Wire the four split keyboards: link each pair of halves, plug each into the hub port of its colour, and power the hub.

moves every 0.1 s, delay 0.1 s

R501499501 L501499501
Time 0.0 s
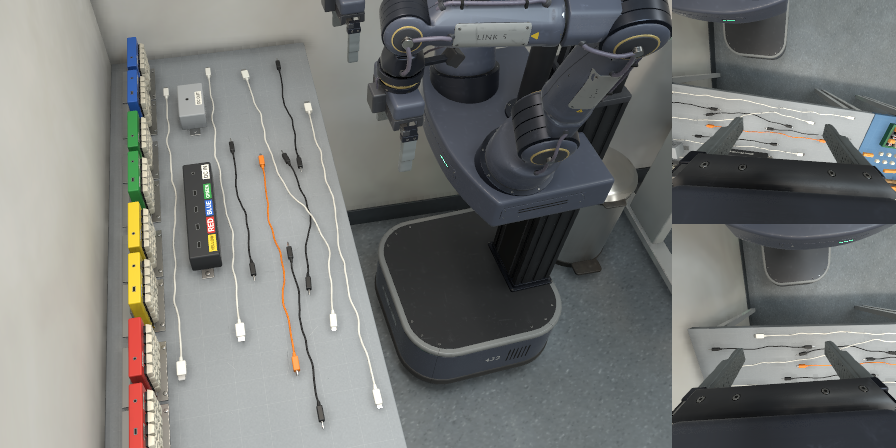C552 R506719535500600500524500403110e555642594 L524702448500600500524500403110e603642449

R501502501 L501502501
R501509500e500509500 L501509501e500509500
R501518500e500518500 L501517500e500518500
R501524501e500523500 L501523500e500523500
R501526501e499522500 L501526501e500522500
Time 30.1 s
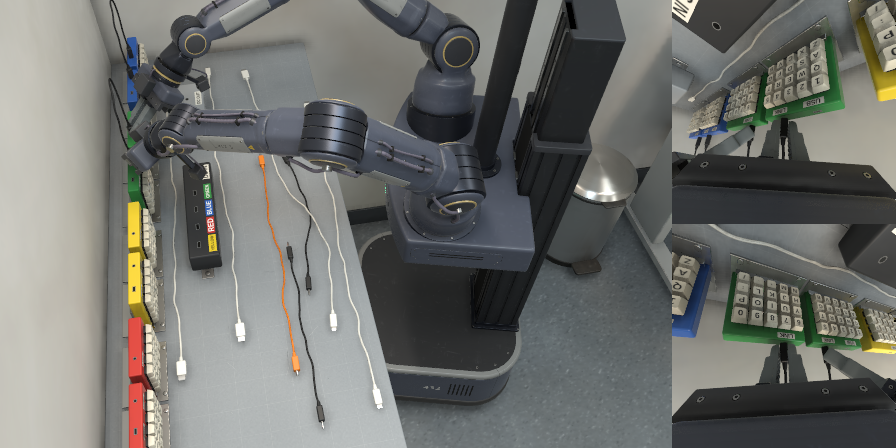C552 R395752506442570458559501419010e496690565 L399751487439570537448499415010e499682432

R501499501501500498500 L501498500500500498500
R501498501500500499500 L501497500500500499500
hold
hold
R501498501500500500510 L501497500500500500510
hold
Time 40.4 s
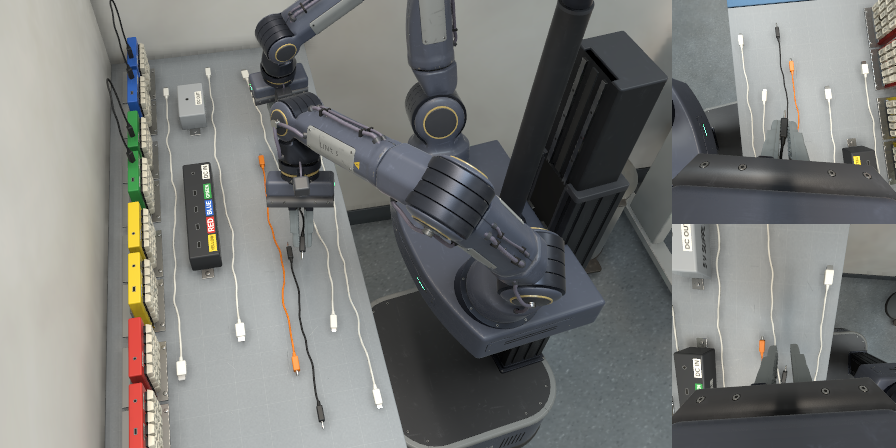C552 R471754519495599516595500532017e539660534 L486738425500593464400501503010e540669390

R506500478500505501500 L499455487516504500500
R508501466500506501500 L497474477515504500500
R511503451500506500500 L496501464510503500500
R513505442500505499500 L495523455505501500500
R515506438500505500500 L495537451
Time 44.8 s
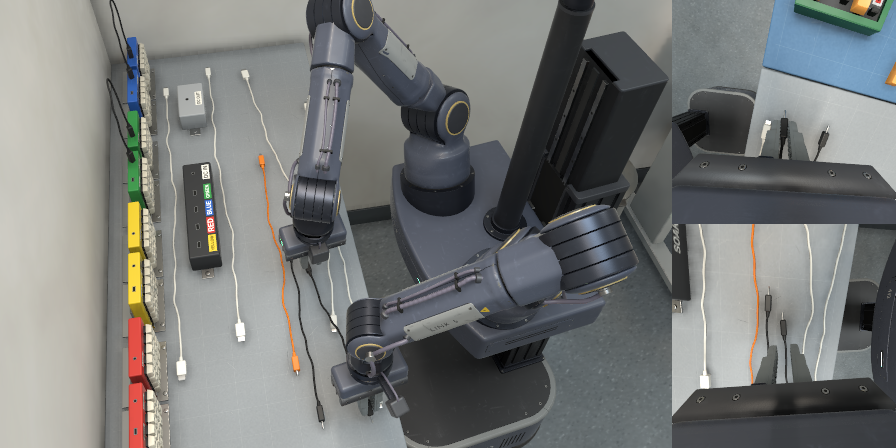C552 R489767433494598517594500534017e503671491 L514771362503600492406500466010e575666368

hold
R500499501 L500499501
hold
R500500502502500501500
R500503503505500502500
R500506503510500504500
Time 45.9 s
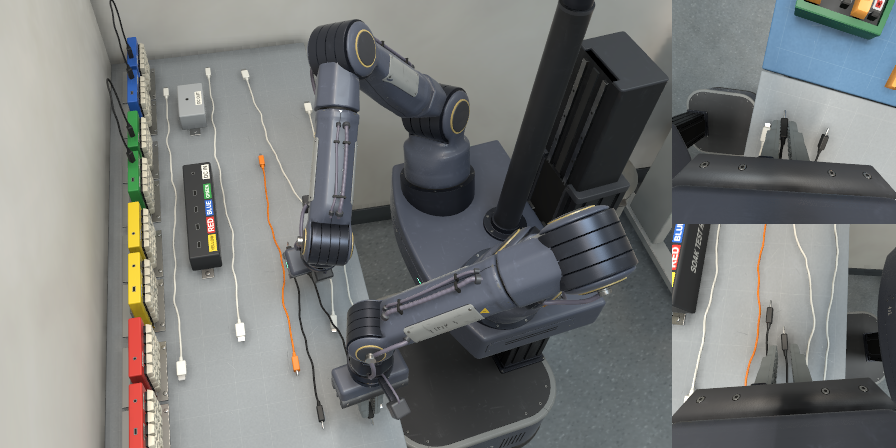C552 R488772435483586548594500534017e504678472 L514771361503600491406500465010e575666368

R499512507515500506500
R498511507509499503500
R498509507
R499507505501500501500
R500504504500500501483
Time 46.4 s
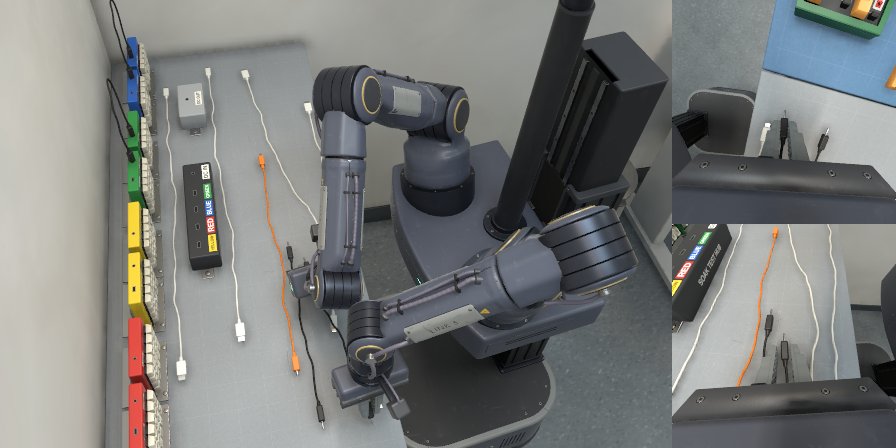C552 R487778438476571566594500534017e506686459 L514771361503600492406500465010e575666368

R500501502500500500500
hold
hold
hold
hold
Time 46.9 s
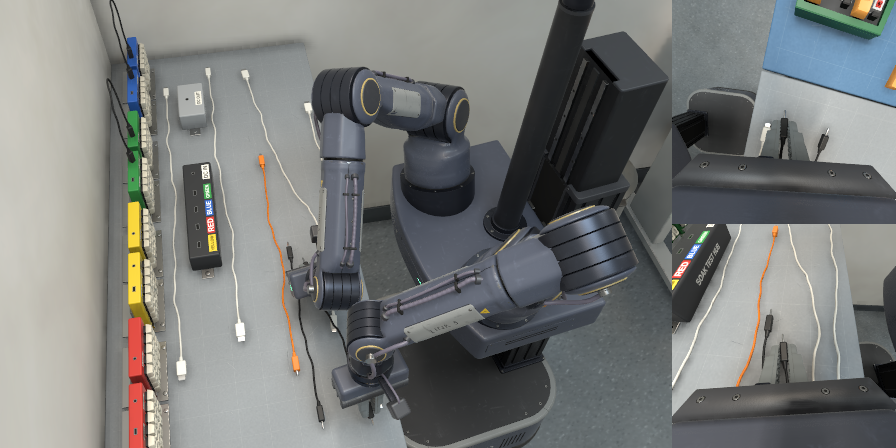C552 R487779439476571566594500534010e505687459 L514771361503600492406500465010e575666368

hold
hold
R501492499496502501500 L499490502502499502500
R500481497492505502500e499487517 L496479504504496504500
R496467495485508503500 L490467509506493506500
R491459495480511504500 L483461515508491507500
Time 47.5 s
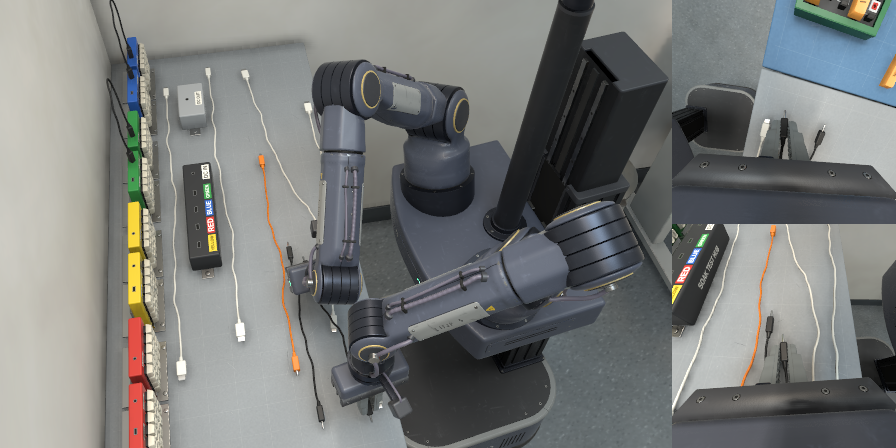C552 R487776438477574563595503531010e505684462 L513767362500600495407498463010e578665370

R483455498476513505500 L472461525509490508500
R476457503476513505500 L464466534510489509500
R469461508478513505500 L457472541509489509500
R466466511479512505500 L454477544509490508500
R462470512479511505500 L450481547509491508500
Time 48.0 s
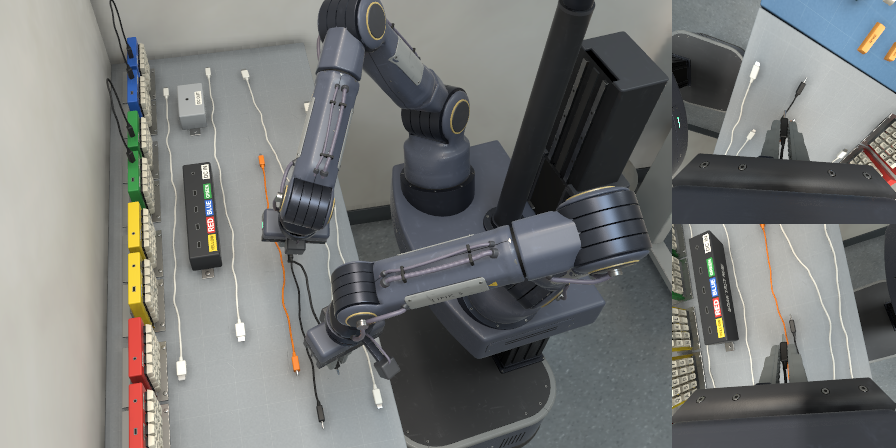C552 R476754438481592534598519504010e508669487 L498749376486599509417493445010e579663373

R460475512480511505500 L448485547508491509500e468509490
R459482510480512505500 L447489545508490509500
R458487508479512505500 L445492544509490509500
R458493506478512505500 L444495540509490509500
R456496504477512506500 L441496539509489509500
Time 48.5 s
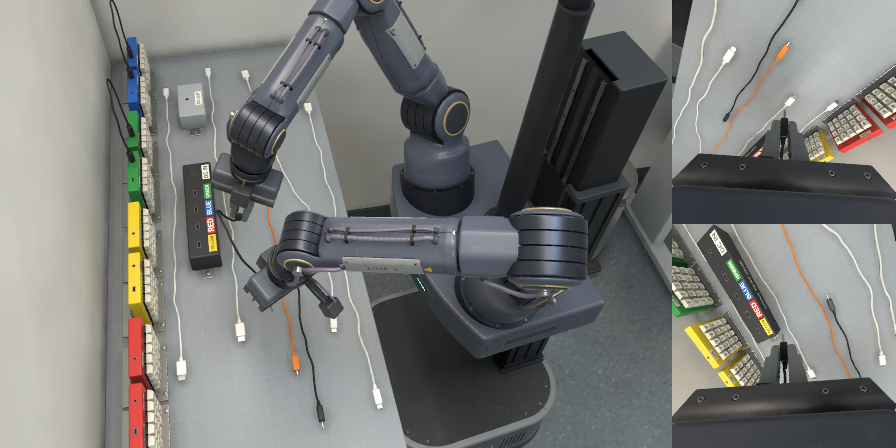C552 R455743443476597502594524475010e510665505 L470742400469593520429491430010e562668369

R456497502478512506500 L439497536509489509500
R456497501479512505500 L439498533509490509500
R454497499478512505500 L438498528509490510500
R451498498477512506500 L437498523509489510500
R450500497477512506500 L439500514508489510500
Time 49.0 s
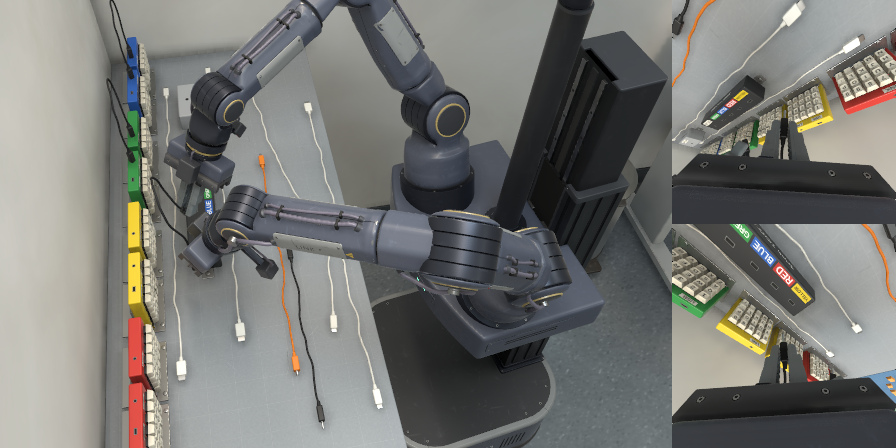C552 R430741444464588470583516446010e506668514 L437741419451583528445495417010e538676376

R451501497478512505500 L444502507508490509500
R463502496483509504500 L458503501507492507500
R476503497489506503500 L473504497504494505500
R490501497495503502500 L488502496
R498500498 L498500498500499502500
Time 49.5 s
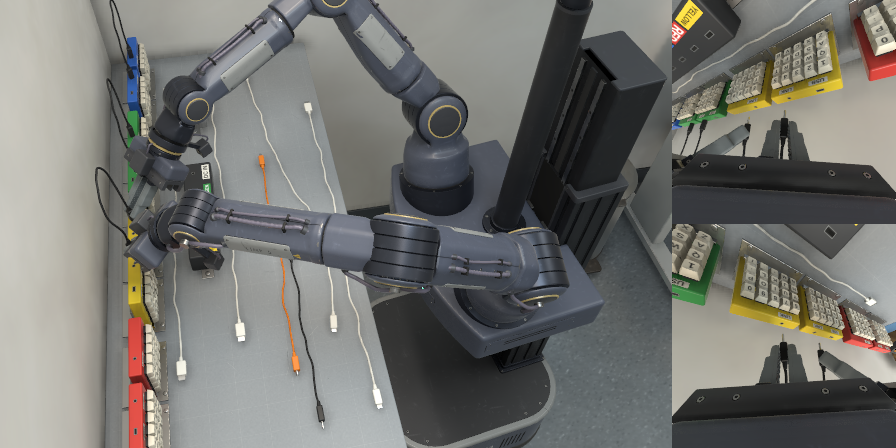C552 R408742443450571451570500429010e497676517 L411742423436572529459500409010e522687383

hold
R502500500500500500500
R501499500 L501499499
R501499500
hold
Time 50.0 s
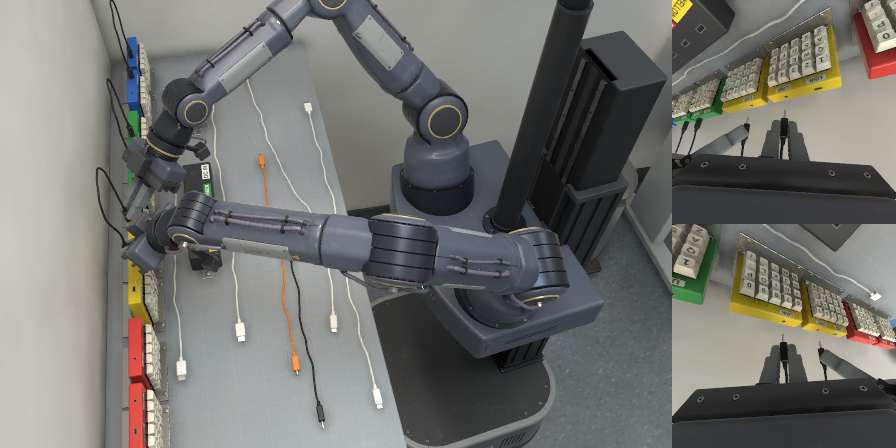C552 R407742442449570451570500428010e496676517 L410742423435571528460500408010e522687383

R502499499 L501499499
R502499498
L502499499
hold
hold
hold
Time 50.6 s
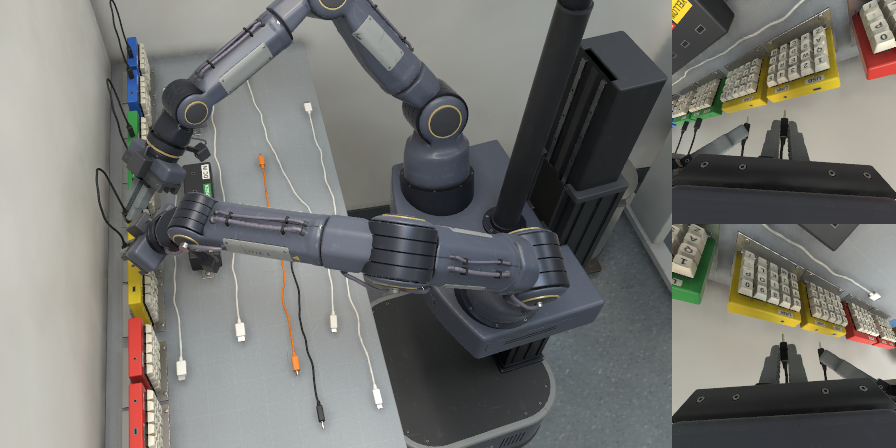C552 R407743442449570451570500428010e496676516 L410742423435571528460500408010e522687383

R502505499 L501506500
R502511499 L500512501
R501512499 L500513501
R501509500 L501509500
R501506501 L502507499
R501506501 L502507500
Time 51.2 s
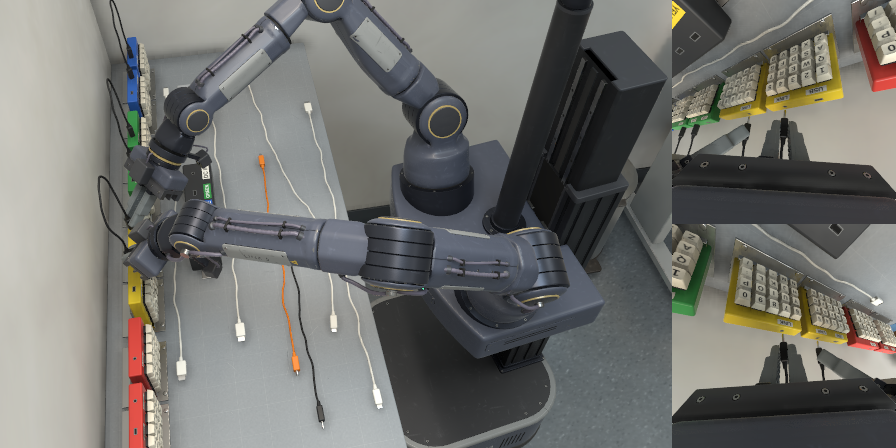C552 R407747441449571450570500428010e495677516 L410747423435571528460500408010e521688382

R501509500 L501509500
R501514500501500499500 L501513500
R501516500 L500517500499500498500
R501517499502499497500 L500519500499500497500
R501518499 L500522500499501496500
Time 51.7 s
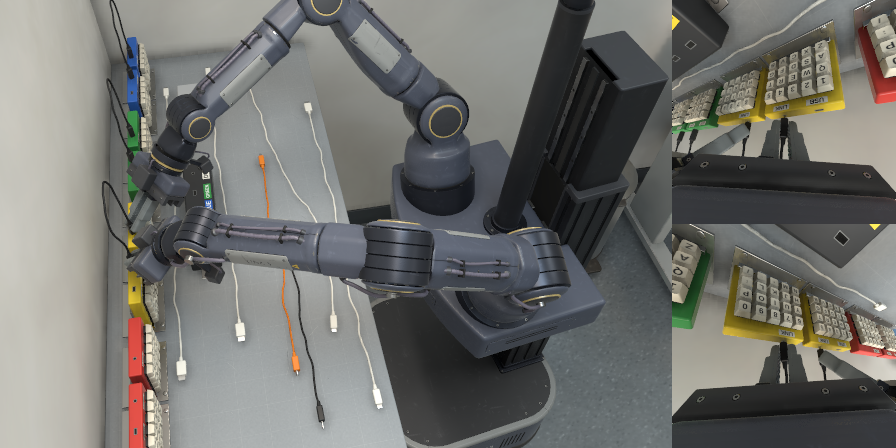C552 R407751442449570451570500428010e493678515 L410750423434570528460500408010e520689382

R501521499503500496500 L500525500499501495500
L500521500
L500522500498500495500
hold
hold
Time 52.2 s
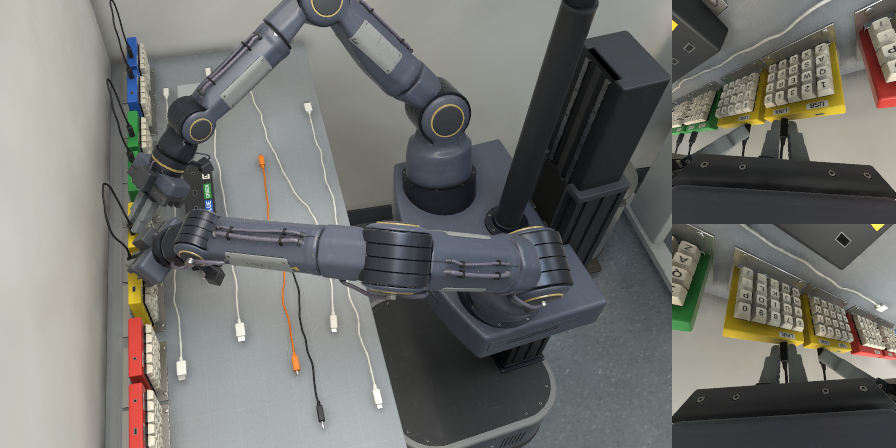C552 R407752442448570451569501428010e492679515 L410752423434570529460500408010e519691382

R501515499502499496500 L500515500499501496500
R502509500501499497500 L500509500499501497500
R502503500501499498500 L501503500499500498500
R502499500501500499500 L501499499499500499500
R502498500 L501498499
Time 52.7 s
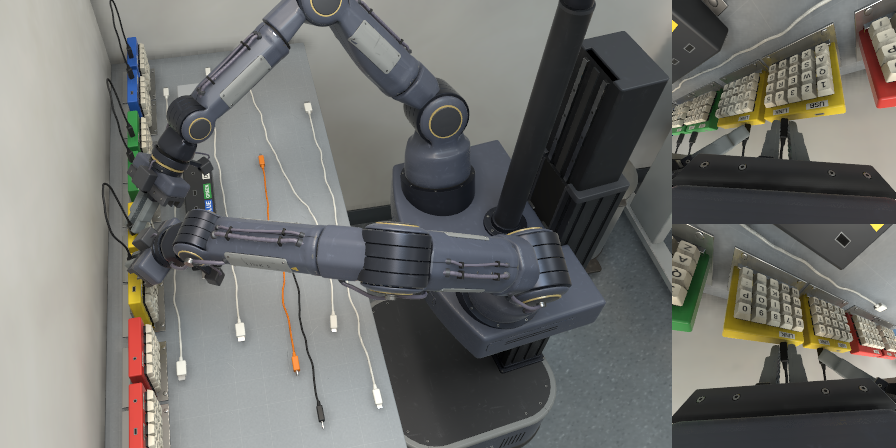C552 R407752442449570450570500428010e493679516 L410752423435570529460500409010e520690382

hold
L501498499500500500500
hold
hold
R502498500500500500510 L501498499500500500510
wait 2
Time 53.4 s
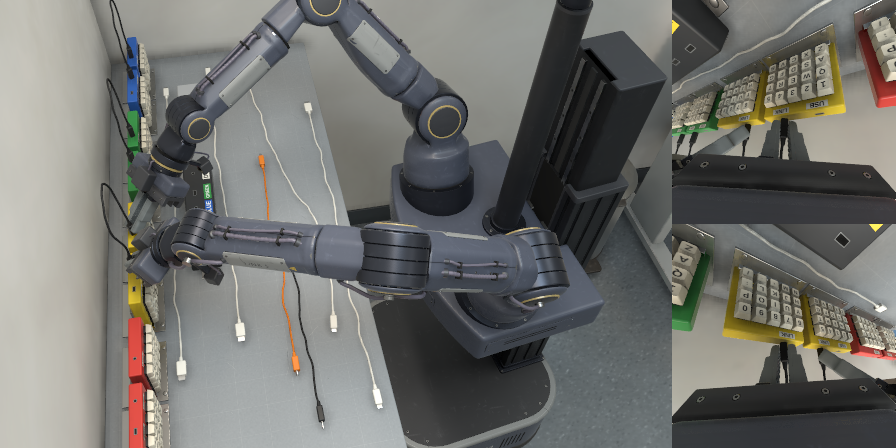C552 R407752442449571451570500428010e493678515 L410752423436571529459500409010e520690382

hold
hold
hold
R501500500 L501500501
R503496503 L504496500
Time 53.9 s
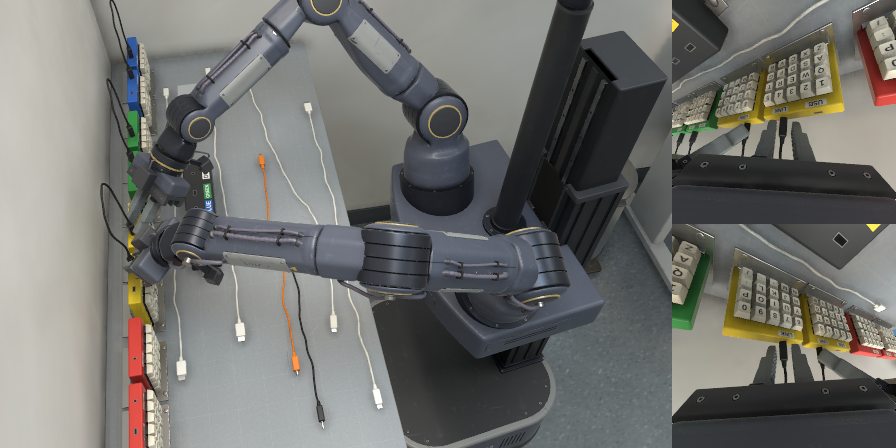C552 R407751442449571451570500428020e494678515 L410751423435571529459500409020e520690382

R506491506500499500497 L509491497499500500497
R514487509503498499500 L517486492498502499500
R523485509507496498500 L526485487496505497500
R534487503513491496500 L538487480492509494500e523489480
R541492499518488494500 L546492474489513491500e525490478
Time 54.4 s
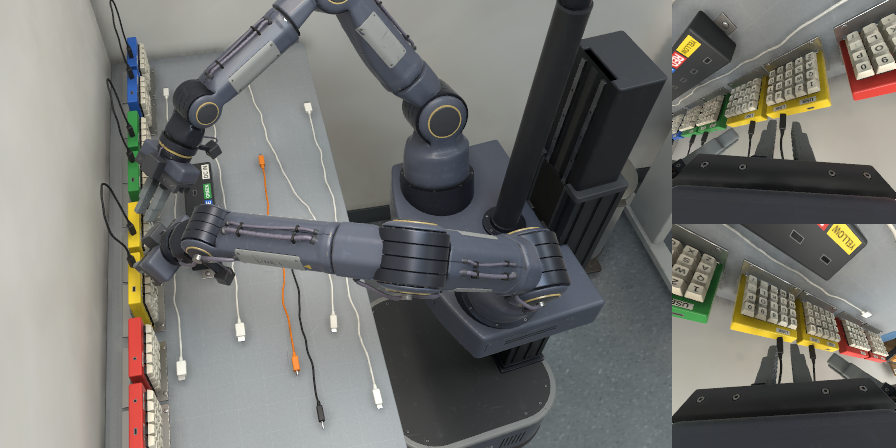C552 R414746445453575454573503432017e499674518 L419746419439574529455497411017e526685379

R547496495522486493500 L552495467487515489500
R549498493523486493500 L555498465487516489500
R550501493524485492500 L556500464486516488500
R549502494524485492500 L556503464485517488500
R547506495524485492500 L553507466485517488500
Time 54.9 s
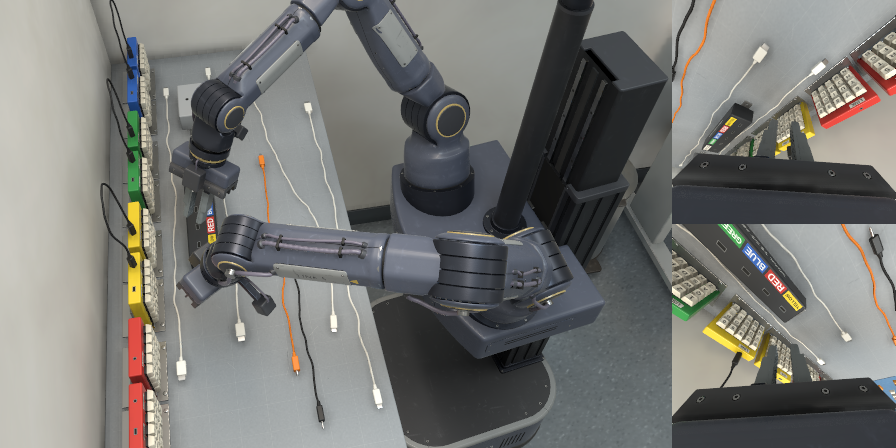C552 R439745442473594479589515457017e506668512 L446744401462590522431488428017e542678369

R545510496524485493500e495503476 L551511467486516488500
R543515497523485493500e493506474 L549515468486516488500
R542519497523485492500 L548519469486516488500
R542523497524485492500 L548525468485517488500
R540525498523485493500 L546527469486516489500
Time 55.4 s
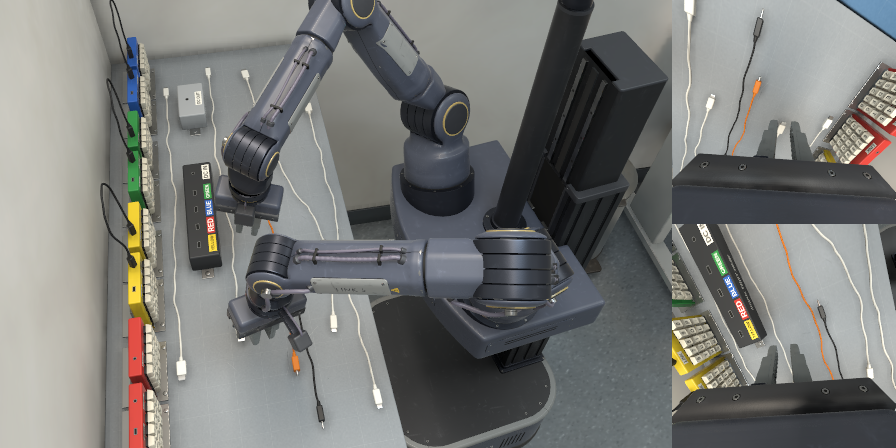C552 R462752440488598516599514491017e504669499 L472752383486599505411490456017e554673366

R539528498522486493500 L544529470486516489500
R535527499521487493500 L540528473487514490500
R524521499515490495500 L529522481490510492500
R517515500510493496500 L520515487493507494500
R508506500505497498500 L509507495
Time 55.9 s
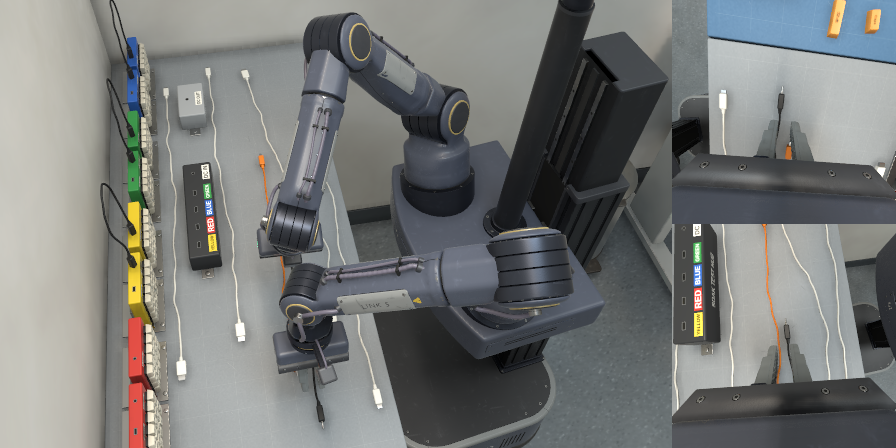C552 R479765439491588547599502517017e502676479 L492766369502599485402499480017e559671365

R503502501 L503502499499501499500
hold
hold
L501499501
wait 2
R500499502
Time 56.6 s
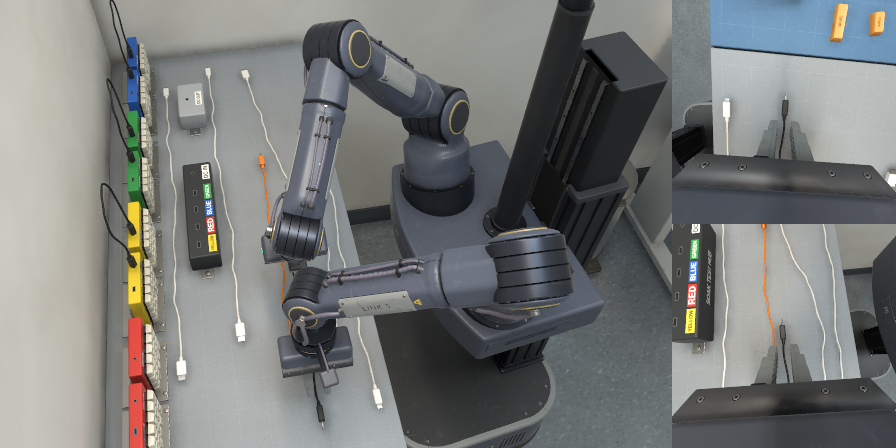C552 R480766439491587549598500518017e502678477 L493767368503599483402500482017e559672365

hold
hold
hold
R500505505503500501500
R498512510508501502500
R497520515514501502500
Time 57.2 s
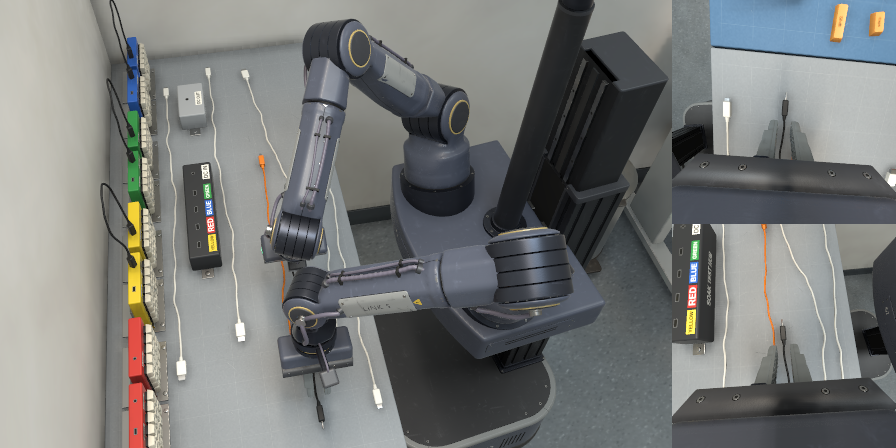C552 R480767440491586551598500518017e502678476 L493767368503599483402500482017e559672365

R496523518517501503500
R497522516513501503500
R498517513508501502500
R499511509
R500507505501500500483
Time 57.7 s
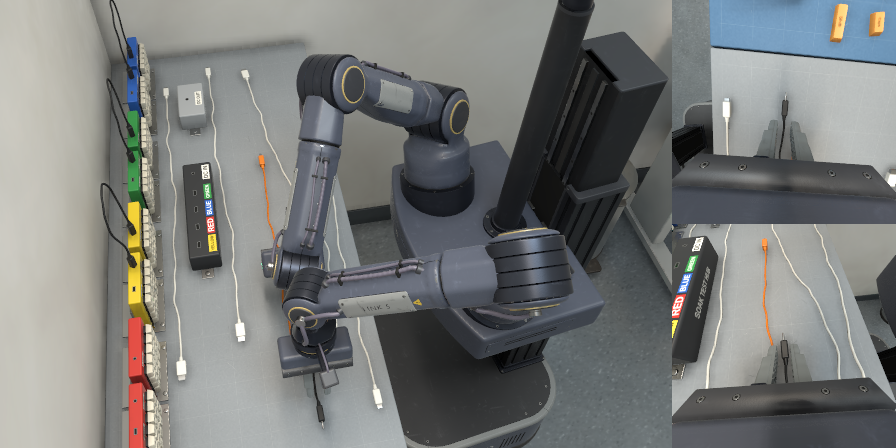C552 R478778447489571569599500516017e499686466 L493767368503599483402500482017e559672365

R500503503
hold
hold
hold
hold
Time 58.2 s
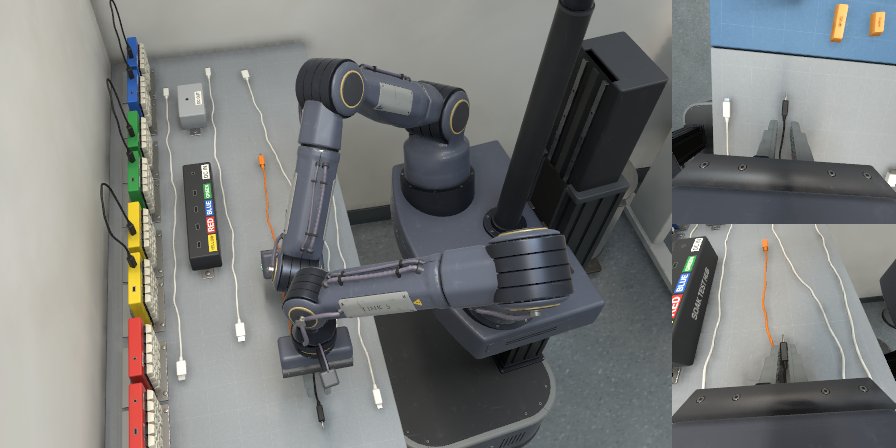C552 R477779448488571570599501516010e499687465 L493767368503599483402500482017e559672365

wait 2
R502501502496500499500 L500501501496500500500
R502498501490500498500 L500503500491500499500
R502495500482500496500 L500507500485500497500
R502491498476500495500 L501509498480499496500
R502490497473500495500 L501510497476499496500e465510511
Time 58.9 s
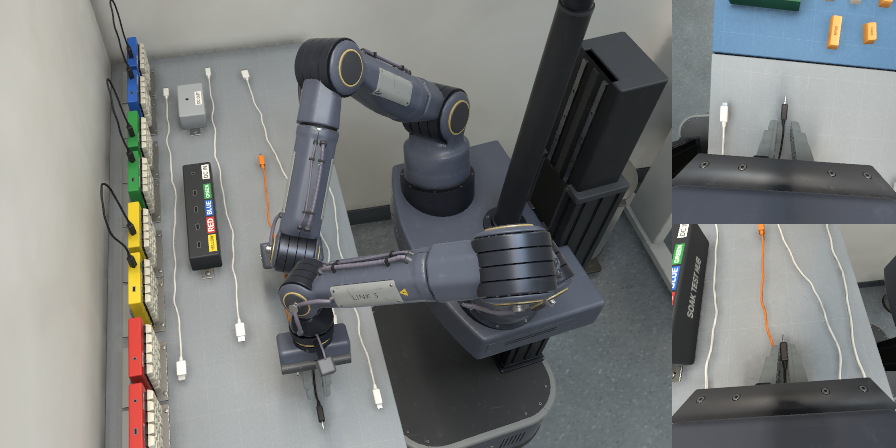C552 R478778448491583556599500516010e499683473 L493770368506595468402500482017e555672367

R501491495472500496500 L501510496475499496500
R501493495474500496500 L500511496477499496500
R501495496477500496500 L501511496480500496500
R502497497484500497500 L502512495486500497500
R502498498492500498500 L502512495493500499500
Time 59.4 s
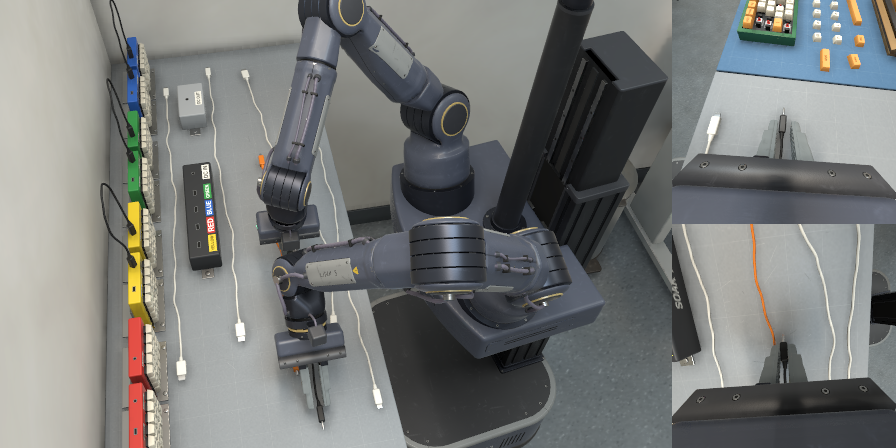C552 R478774445498599513599500516010e500673498 L493776365513574434402500481017e536678375

R501499499497500499500 L502509495497500500500
R501500500499500500500 L502506496499500500483
hold
hold
hold
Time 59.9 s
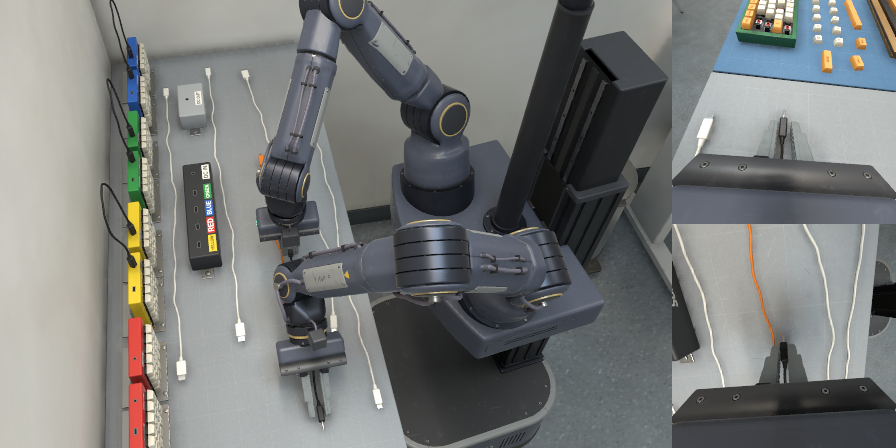C552 R478774445499600508599500516010e500672501 L494779363514570430402500480011e532681376

hold
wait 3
R500492499498502501500 L500493502503498503500
R499483497495504501500 L498485504506496506500
R497471493492507502500 L495474506511492510500
R493464487489510503500 L490465507515489514500
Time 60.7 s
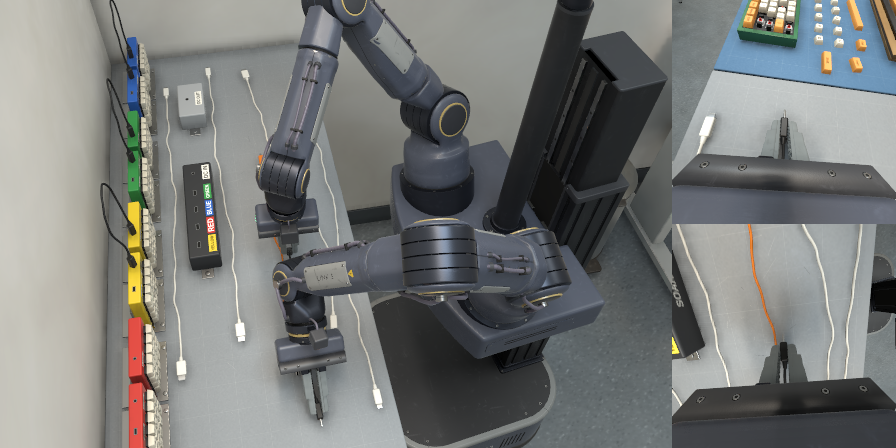C552 R478771444498600505599501513010e502670503 L493777364512574434403496478010e535679375

R488461479487512503500 L485458505518487517500
R484463471487512503500 L479457502519487517500
R479464461486512503500 L471456499519487518500
R474467454486512504500 L466458497519487518500
R470472450486512504500 L462463496519487518500
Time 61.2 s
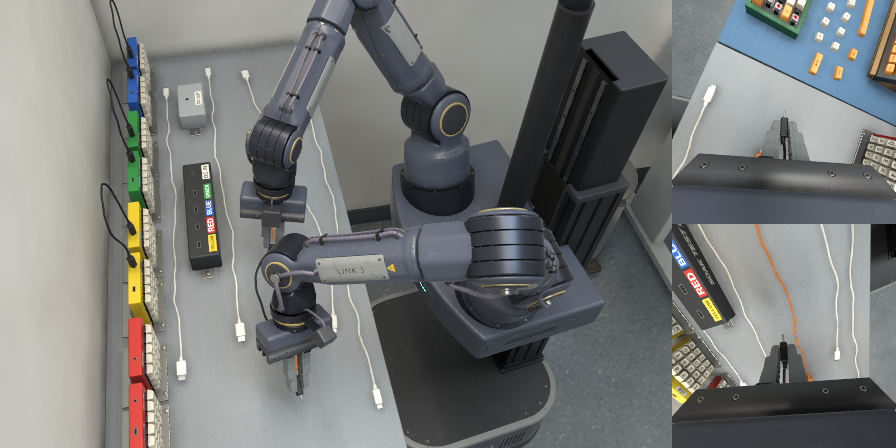C552 R471752431491598484599507492010e507667507 L483756366500593462414480453010e553670371

R468478450486512504500 L459471495519487517500
R466485450486512504500 L457480495519487517500
R463490451486512504500 L454487496519486518500e491515484
R460495452486512504500 L452494495519486519500
R458497453485512504500 L449497494519487519500
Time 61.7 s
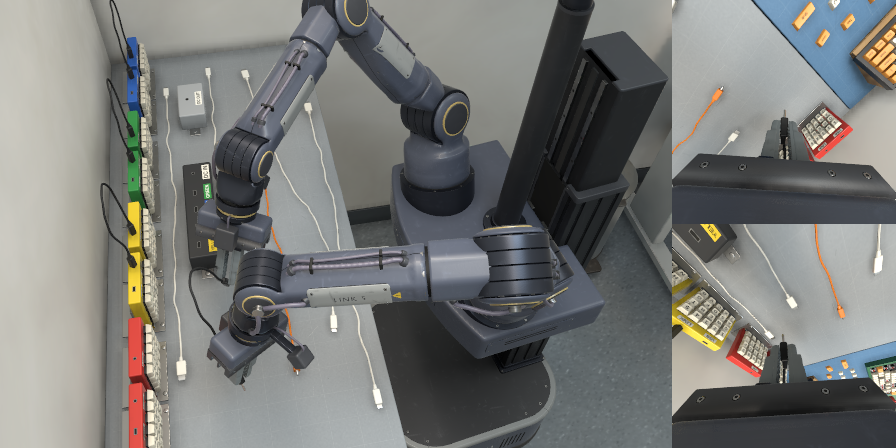C552 R453741404479591464594509468010e501673494 L461742363474596494436478426010e553673366

R455498457485513504500 L448497494519487518500
R454499463486512504500 L448497495518487518500
R455501470486512504500 L449499496518487518500
R459503479487511504500 L455502498516488516500
R467503488490509504500 L466503499513491512500
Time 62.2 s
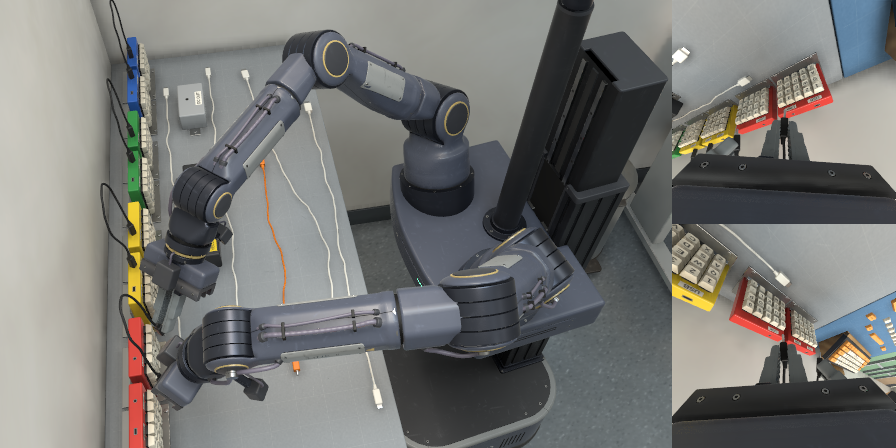C552 R429741382464578448584503446010e493685478 L433741360443581515462491408010e544685358

R478504495494506503500 L478503501508494508500
R490502499 L490501502504497505500
hold
hold
hold
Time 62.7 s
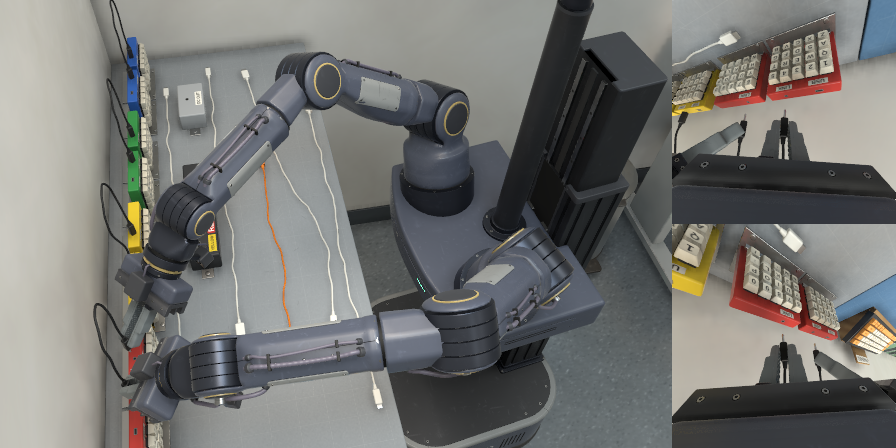C552 R418742378456571444579500438010e491691474 L422742359431570519473500404010e540691355

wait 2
L500500502
L500500504
hold
R501499501499500500500
hold
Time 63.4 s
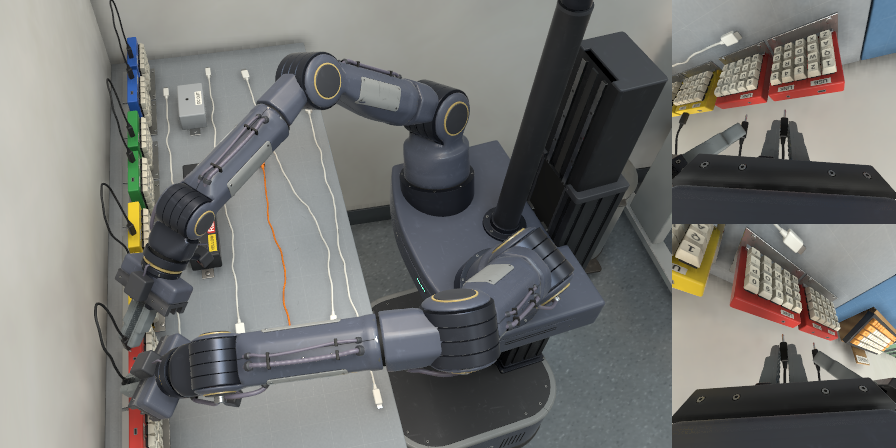C552 R418742378456571445579500439010e491691474 L422742360432570520472500404010e540691356

hold
R502504501 L501501499
R502509501e495506501 L501504497500499499500
R502508501 L501507498
L501507501
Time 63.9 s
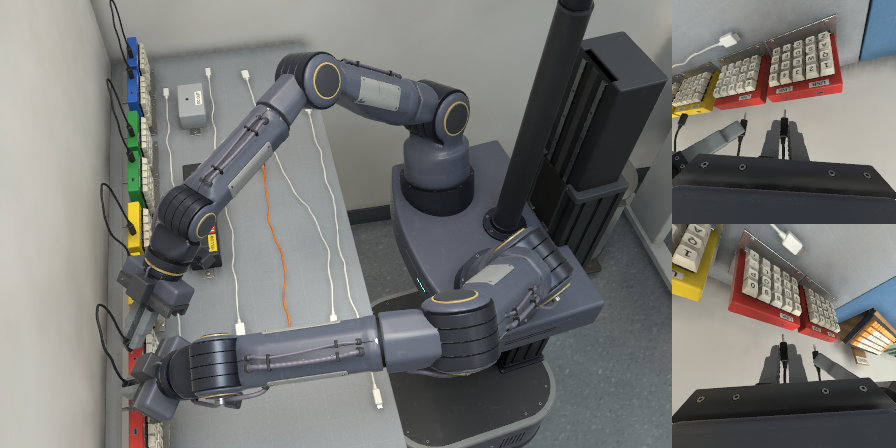C552 R419744378456571444579500438010e490691474 L422743359432571519473500404010e540692355

R501502501 L501507501
R501505501 L501507501
R500507501 L501506501
R500507502 L501506501
R501510502 L500509502
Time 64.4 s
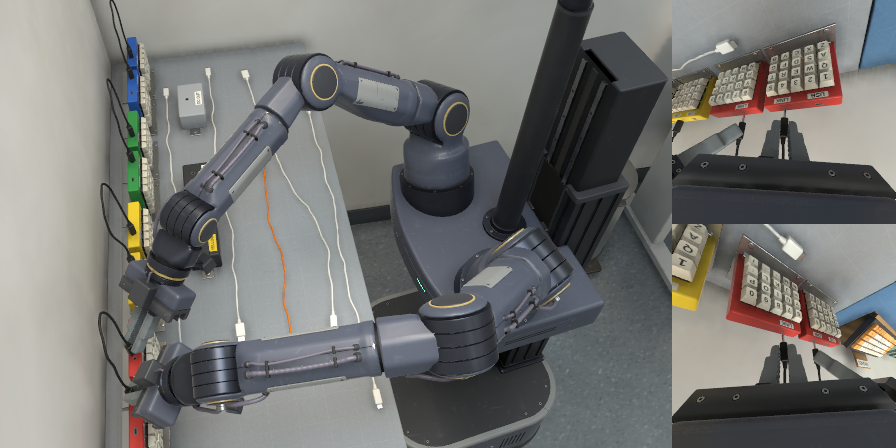C552 R419747378456570444579500439010e489692474 L422748359432571519473500404010e539693355

R501513501 L500513502499500499500
R501516501502500498500 L500516501
R501518501 L500518501499500497500
R501521501504500497500 L500521500
R500523501 L500520500499500496500
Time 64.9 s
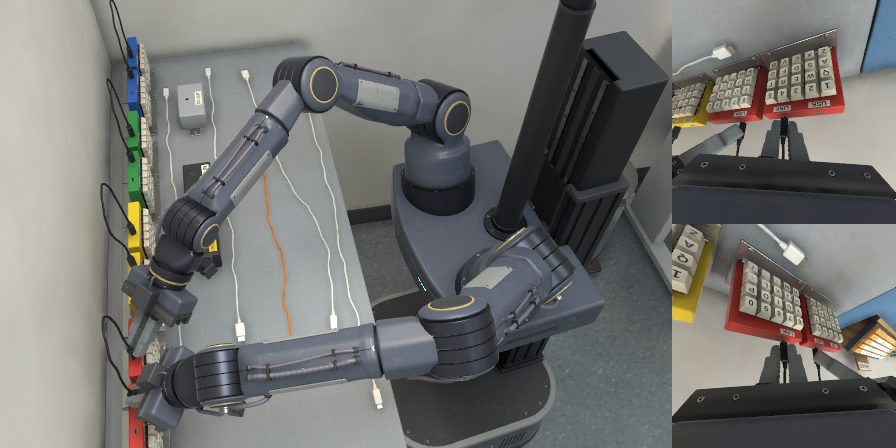C552 R419750378456570443579500438010e489693474 L422751359432571518474499404010e538694354

R501520501 L500521500
hold
hold
R501514501503499497500 L500514500500501496500
R501508501 L500508500500501497500
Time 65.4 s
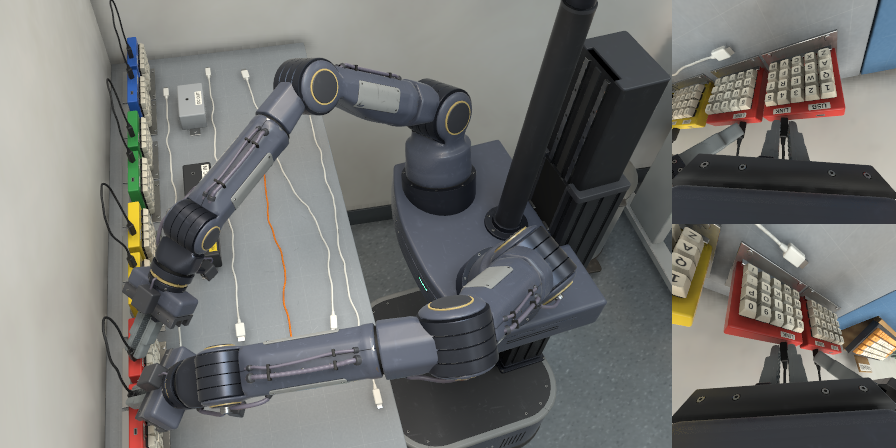C552 R419751378456570444579500438010e488694473 L422751359431570518474499404010e538695354

R501503502502500498500 L500502500500500498500
R501498502501500499500 L501498500500500499500
R501497502 L501497500
R501497502500500500500
hold
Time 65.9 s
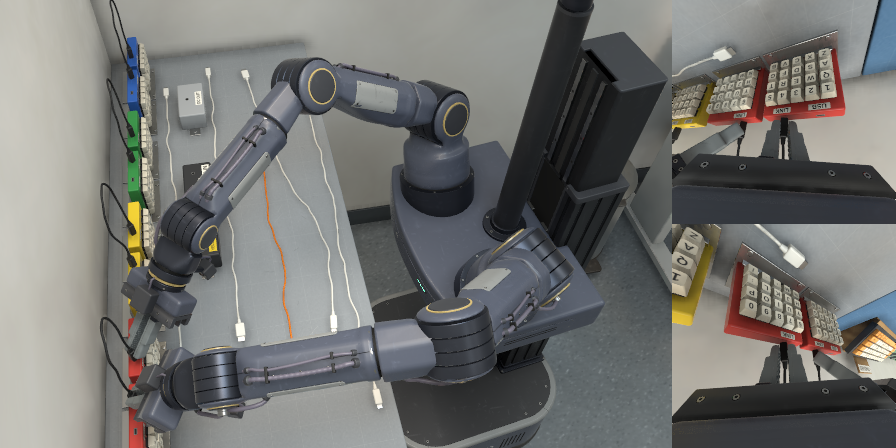C552 R419751378457571444579500439010e488694474 L422751359432571519473500404010e539695354

hold
R501497502500500500510 L501497501499500500510
hold
hold
hold
hold
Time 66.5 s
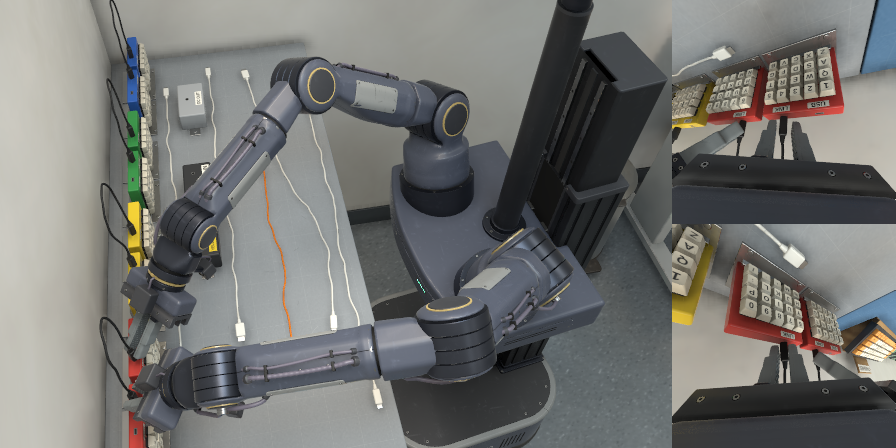C552 R419751378457571444579500439019e489693474 L422751359432571519473500404020e539694354

L500500501
R501500501 L501499501
R503496503 L504495500
R506491507 L508491499
R511487516503498501500 L516487498498502499500
